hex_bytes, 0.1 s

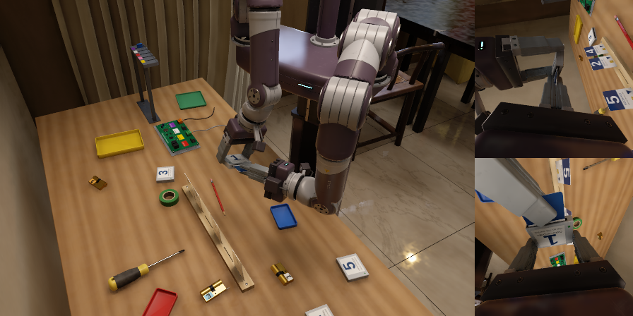R -17 643 800, -34 93 12, -86 -26 -44, 69. L 16 642 745, -85 2 52, -14 95 -27, 4. Base. Camera 868, -1 63 78, 100 1 0

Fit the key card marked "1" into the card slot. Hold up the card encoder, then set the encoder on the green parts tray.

8008008008008008005E7800800800800800800FFF800800800
